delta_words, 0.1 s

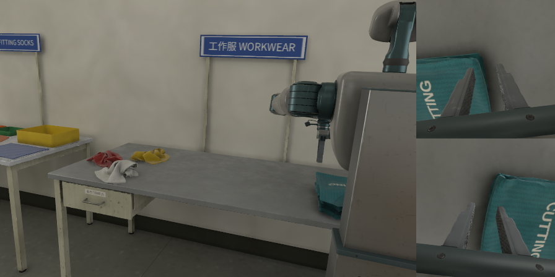R 835 428 1439, -6 98 -20, -28 -21 -94, 38. L 633 428 1499, -6 98 -20, 28 21 94, 39. Base. Camera 1375, 1 22 98, 100 -5 0

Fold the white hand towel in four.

R left 1 tipaway 0 L left 1 tipaway 0 B500527500
